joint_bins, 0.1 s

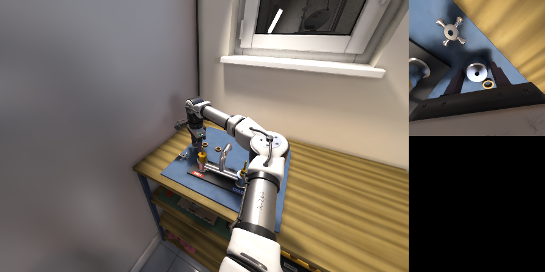R joints 16 100 -95 71 -79 89 104, 830 209 37, 0 0 -100, 76 65 0, 59. Torso joints 498. Base. Camera 255 22 527, 79 20 -58, 25 -97 0

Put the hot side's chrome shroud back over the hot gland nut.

128 128 128 128 128 128 128 43 128 128 128 128
